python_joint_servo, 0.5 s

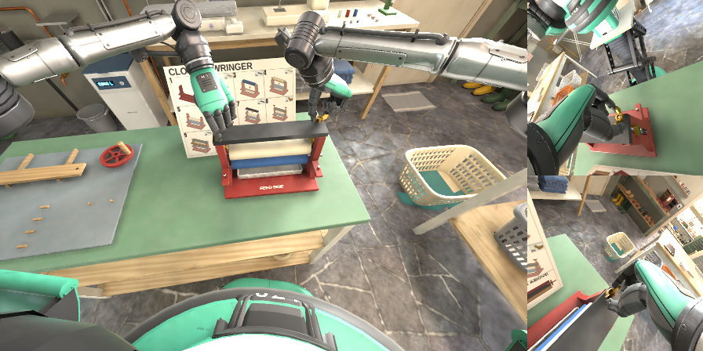R joints 100 21 -98 86 63 -103 118, 558 -98 219, 0 1 -100, 55 -83 -1, 14, tips 15 26 124, 15 66 125, 6 44 74, -10 40 66, -22 39 59. L joints 96 41 -93 78 127 -100 -108, 461 169 221, 1 -1 -100, 84 55 0, 13, tips 15 -27 124, 15 -66 125, 6 -43 74, -10 -40 66, -21 -39 60. Torso joints 282. Base. Head 6 50. Camera 113 8 546, 57 7 -82, 11 -99 -1
right.servo_j([1.743, 0.375, -1.702, 1.497, 1.101, -1.792, 2.060])
right.gripper.move(0.014)
right.move_thumb(0.015, 0.026, 0.124)
right.move_index(0.015, 0.066, 0.125)
right.move_middle(0.006, 0.044, 0.074)
right.move_ring(-0.010, 0.040, 0.066)
right.move_little(-0.022, 0.039, 0.059)
left.servo_j([1.678, 0.711, -1.621, 1.358, 2.212, -1.741, -1.877])
left.gripper.move(0.013)
left.move_thumb(0.015, -0.027, 0.124)
left.move_index(0.015, -0.066, 0.125)
left.move_middle(0.006, -0.043, 0.074)
left.move_ring(-0.010, -0.040, 0.066)
left.move_little(-0.021, -0.039, 0.060)
torso.move(0.282)
base.move(0.000, 0.000, 0.000)
head.move(0.106, 0.871)

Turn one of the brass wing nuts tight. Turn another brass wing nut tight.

right.servo_j([1.836, 0.283, -1.778, 1.371, 1.254, -1.860, 2.195])
right.gripper.move(0.012)
right.move_thumb(0.016, 0.027, 0.124)
right.move_index(0.015, 0.066, 0.126)
right.move_ring(-0.010, 0.041, 0.066)
right.move_little(-0.021, 0.039, 0.059)
left.servo_j([1.713, 0.636, -1.617, 1.295, 2.200, -1.885, -2.012])
left.gripper.move(0.012)
left.move_little(-0.021, -0.039, 0.059)
